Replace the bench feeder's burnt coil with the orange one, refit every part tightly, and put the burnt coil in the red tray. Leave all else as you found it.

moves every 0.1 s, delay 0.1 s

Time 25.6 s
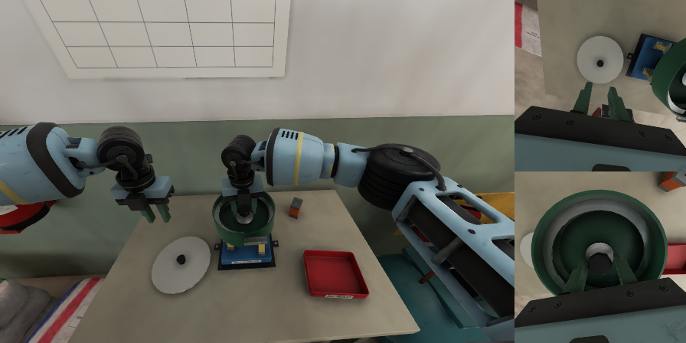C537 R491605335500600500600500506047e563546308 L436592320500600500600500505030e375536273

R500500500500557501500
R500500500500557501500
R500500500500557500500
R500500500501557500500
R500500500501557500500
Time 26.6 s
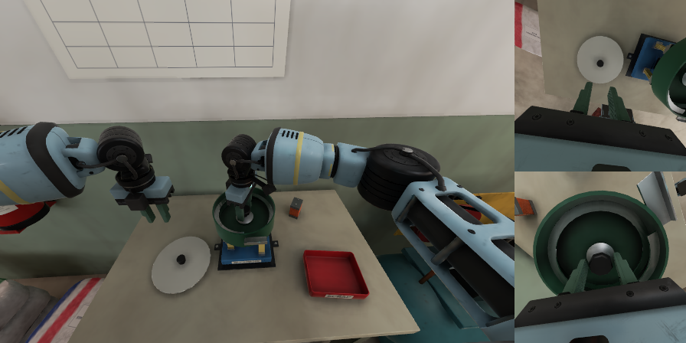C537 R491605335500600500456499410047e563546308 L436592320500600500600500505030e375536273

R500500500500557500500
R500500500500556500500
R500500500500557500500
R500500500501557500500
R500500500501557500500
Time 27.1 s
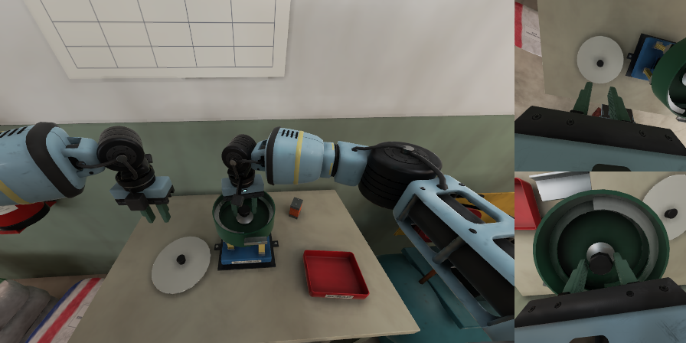C537 R491605335500600500400500493047e563545308 L436592320500600500600500505030e375536273

R500500500501554500500
R500500500500540500500
R500500500500523501500
R500500500500511500500
hold
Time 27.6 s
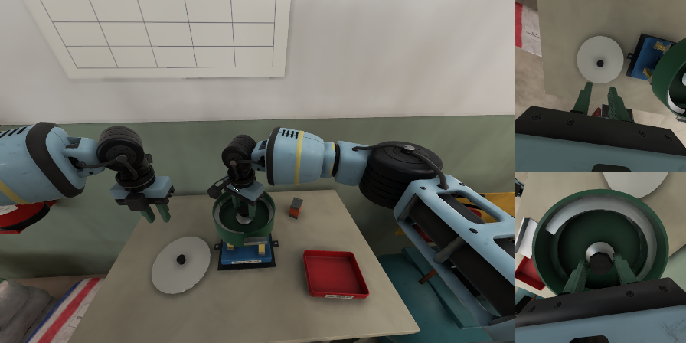C537 R491605335500600500420500560047e563544308 L436592320500600500600500505030e375536273

R500500500500500500500
R500500500500499500460
R500500500500499500460
R500500500500500500460
R500500499500500500490
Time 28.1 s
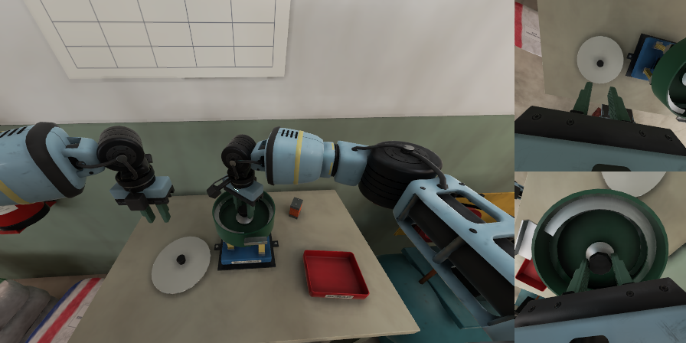C537 R491605335500600500421500561038e563544308 L436592320500600500600500505030e375536273

R500500499500500500490
R500500499500500500490
L500500500
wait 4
R500500499500477500500
R500500499499453500500
R500500499499444500500
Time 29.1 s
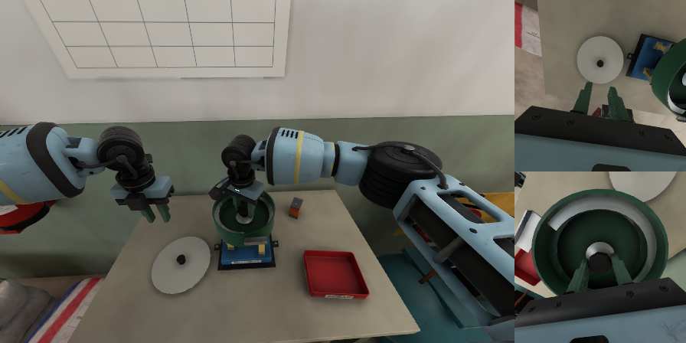C537 R491605335500600500409500542038e563544308 L436592320500600500600500505030e375536273

R501500499499443499500
R501500499499443499500
R501500499499443499500
R501500499499443499500
R501500499499442498500
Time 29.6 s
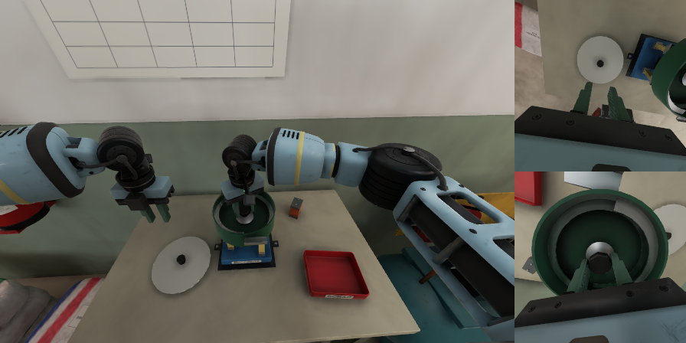C537 R491605335499600500418499443038e564545308 L436592320500600500600500505030e375536273

R502500499499443498500
R502500500500443498500
R502500500500443499500
R502500500500443499500
R502500500500444499500
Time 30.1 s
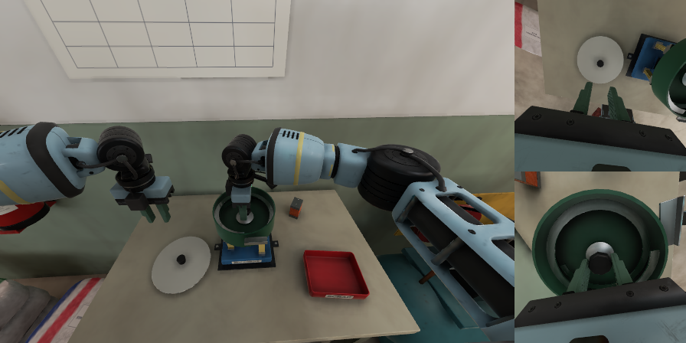C537 R491605335499600500509500400038e563546308 L436592320500600500600500505030e376536273

R502500500500443499500
R502500500500443499500
R502500501500443499500
R502500501500442499500
R502500501501444499500
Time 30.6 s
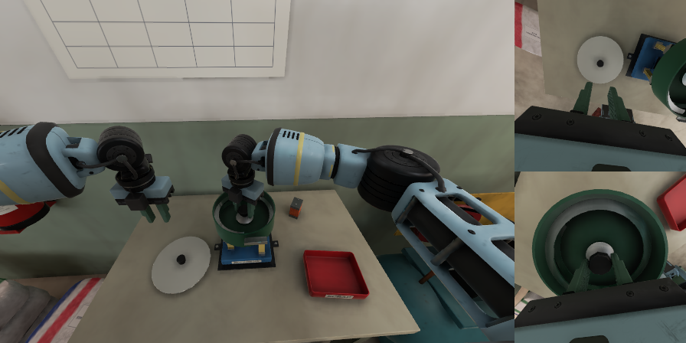C537 R491605335499600499591501458038e563546308 L436592320500600500600500505030e375536273

R501500501501444499500
R501500501500443499500
R501500501500443499500
R501500501500446499500
R501500501500460499500
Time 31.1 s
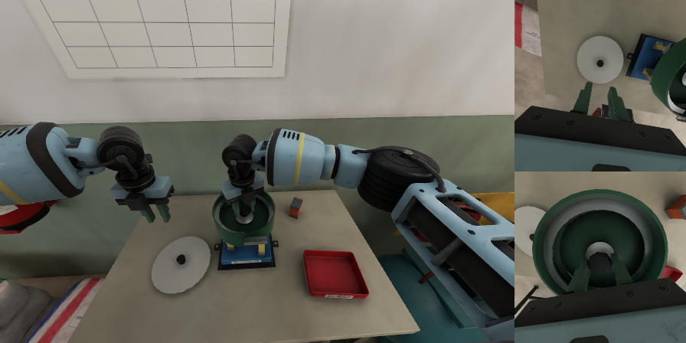C537 R491605335499600500583501556038e563547308 L436592320500600500600500505030e375536273

R501500501501476499510
R500500501501489499509
R500500500
hold
R500500500500504500500
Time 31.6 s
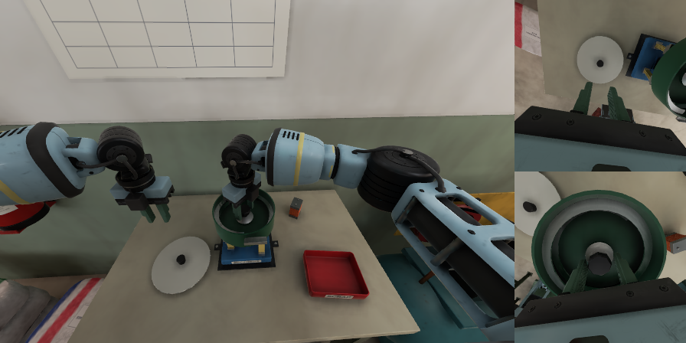C537 R491605335500600500561500580047e563547308 L436592320500600500600500505030e375536273

R500500500500524500500e499496500
R500500500500545500500
R500500500500555500500
R500500500500557500500
R500500500501557501500
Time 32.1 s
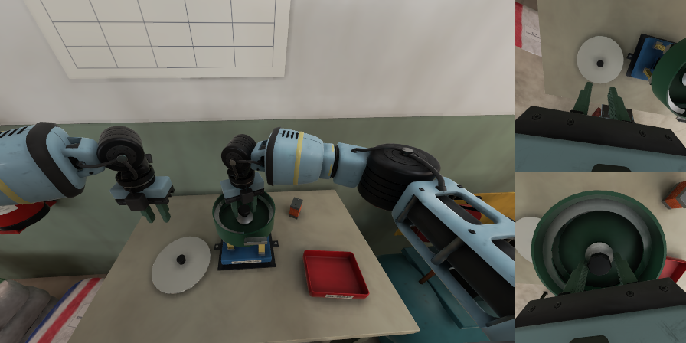C537 R491605335500600500596500527047e563546308 L436592320500600500600500505030e375536273

R500500500501557501500
R500500500501557500500
R500500500500556500500
R500499500500556500500
R500500500500557501500
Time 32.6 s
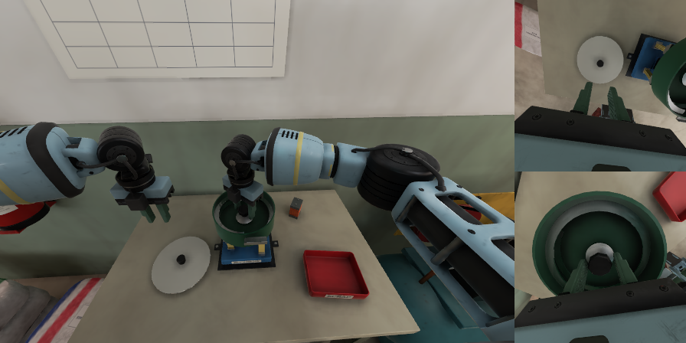C537 R491605335500600500572500430047e563546308 L436592320500600500600500505030e375536273

R500500500501557501500
R500500500501557500500
R500500500500556500500e499495500
R499500500500557500500
R500500500501557500500
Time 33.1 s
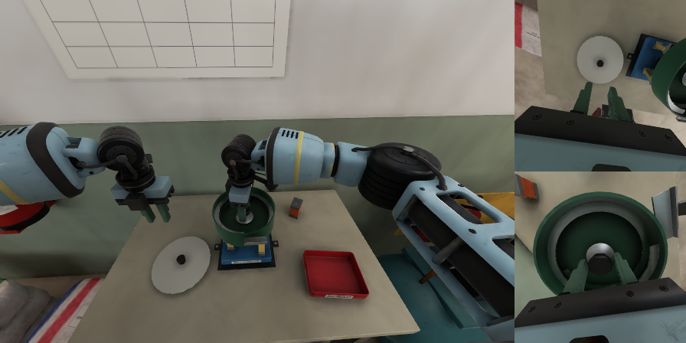C537 R491605335500600500476500403047e563545308 L436592320500600500600500505030e375536273

R500500500501557500500
R500500500501556501500
R500500500500557501500
R500500500500556500500
R500500500500556500500
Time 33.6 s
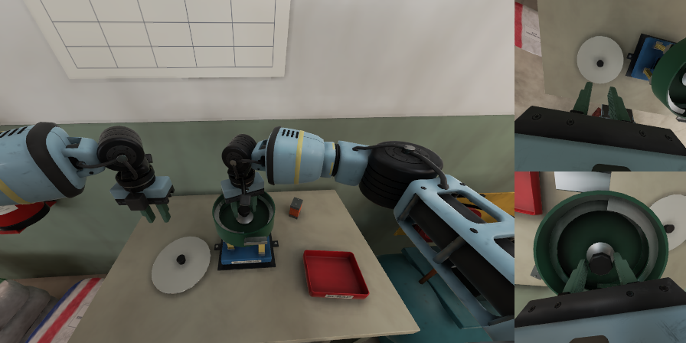C537 R491605335500600500404500473047e563544308 L436592320500600500600500505030e375536273

R500500500501556500500
R500500500501555500500
R500500500500540500500
R500500500500524500500
R500500500500510500500
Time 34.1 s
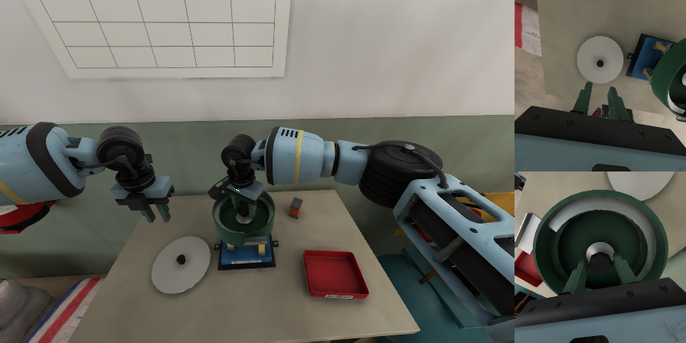C537 R491605335500600500418500557047e563544308 L436592320500600500600500505030e375536273

R500500500500503500500
hold
R500500500500500500460
R500500500500500500460
R500500500500500500460
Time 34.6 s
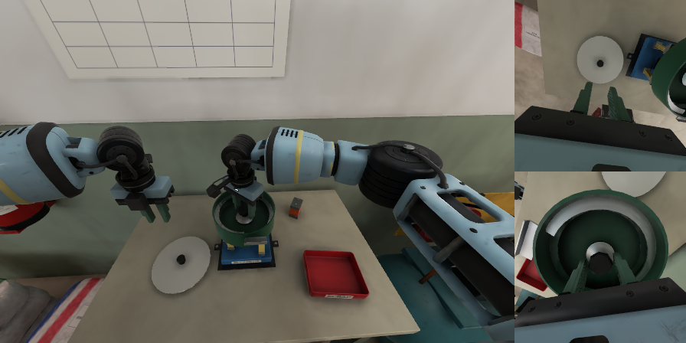C537 R491605335500600500421500561040e563544308 L436592320500600500600500505030e375536273

R500500500500500500490
R500500500500496500490
R500500500500476500490
R501500500500456500500
R501500500499445500500
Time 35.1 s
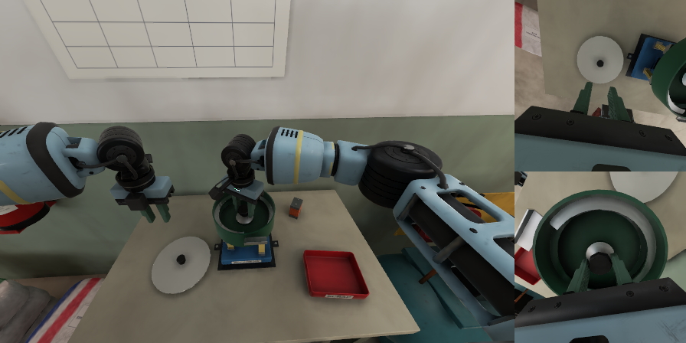C537 R491605335500600500409500541038e563544308 L436592320500600500600500505030e375536273

R501500500499443500500
R501500499499443500500
R501500499499443499500
R501500499499443499500
R501500500499444499500
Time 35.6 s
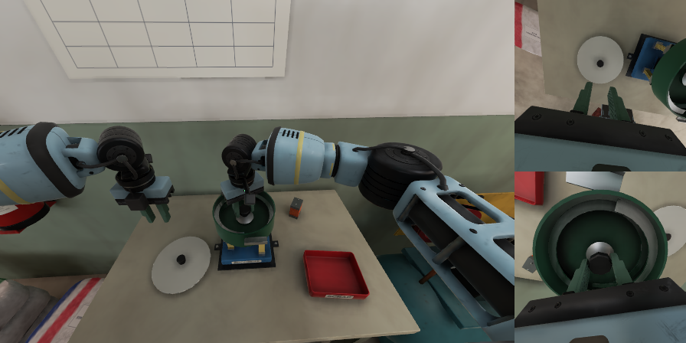C537 R491605335499600500418499442038e563545308 L436592320500600500600500505030e375536273

R501500500500443499500
R502500500500443499500
R502500500500444498500
R502500500500444498500
R502500500500443499500
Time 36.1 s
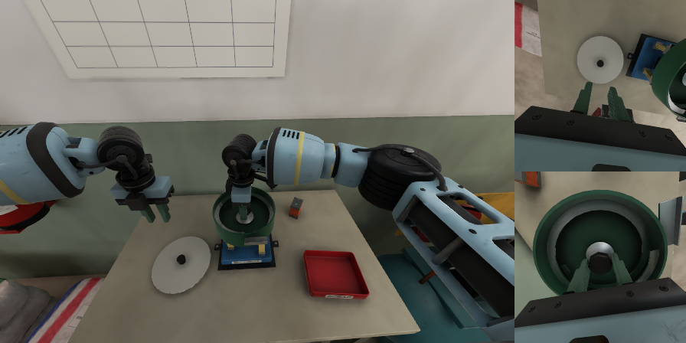C537 R491605335499600500508500400038e564546308 L436592320500600500600500505030e376536273

R502500500500443499500
R502500500500443499500
R502500500500443499500
R501500501500443499500
R501500501500443499500
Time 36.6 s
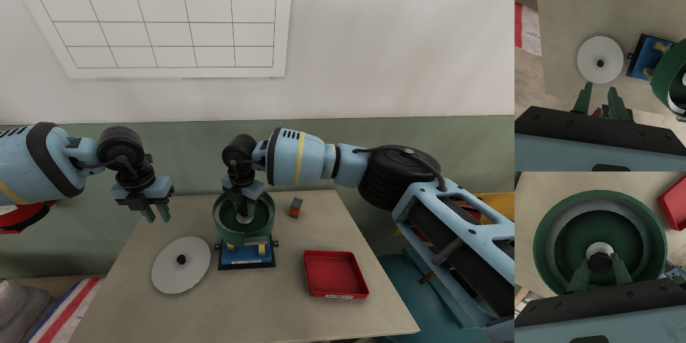C537 R491604335499600500591501458038e564546308 L436592320500600500600500505030e376536273

R501500501500444499500
R501500501500443499500
R501500501500443499500
R501500501501446499500
R501500501501461499500
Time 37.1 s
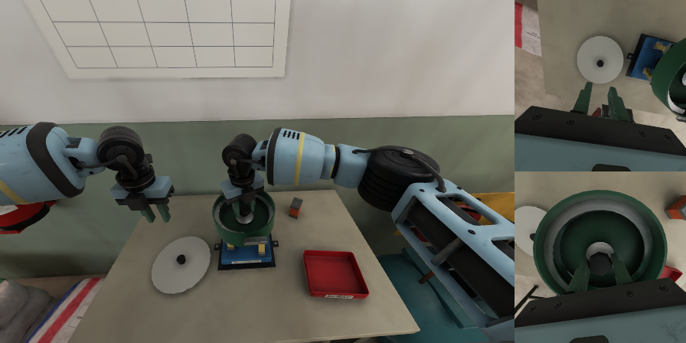C537 R491604335499600500583501556038e563547308 L436592320500600500600500505030e375536273

R501500501501476499510
R501500501501489499509
hold
hold
R499500499
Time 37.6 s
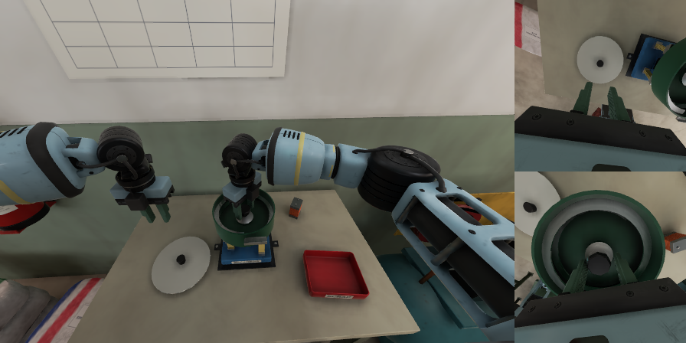C537 R491604335500600500561500579047e563547308 L436592320500600500600500505030e375536273

hold
hold
hold
R500500500500523500500e499496500
R500500500500546500500
R500500500500556500500
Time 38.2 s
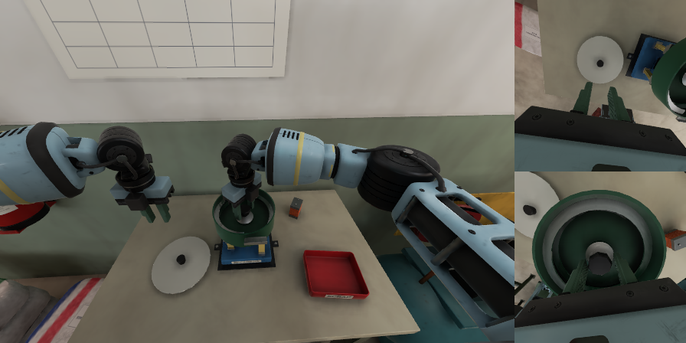C537 R491604335500600500570500571047e563546308 L436592320500600500600500505030e375536273

R500500500500557501500
R500500500501556501500
R500500501501557500500
R500500500500557500500
R500499500500556500500
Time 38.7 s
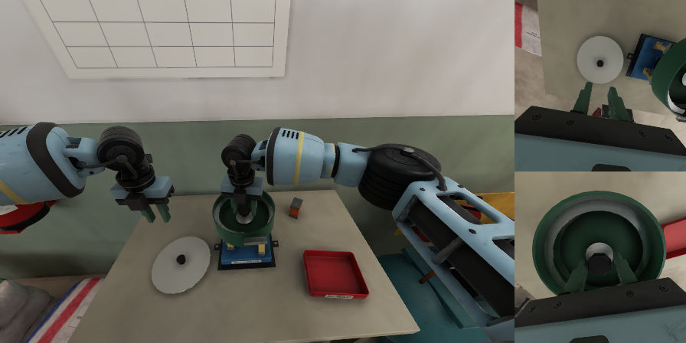C537 R491605335500600500597500475047e563546308 L436592320500600500600500505030e375536273

R500500500501557500500
R500500500501557500500
R500500500501557501500
R500500500500557501500
R500500500500557501500e500496500
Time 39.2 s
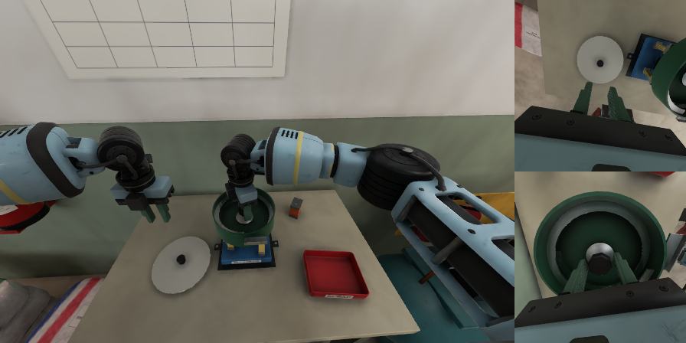C537 R491604335500600500527500404047e563546308 L436592320500600500600500505030e375536273

R500500500500557500500
R500499500501557500500
R500501500501557500500
R500500500501557500500
R500500500500556500500
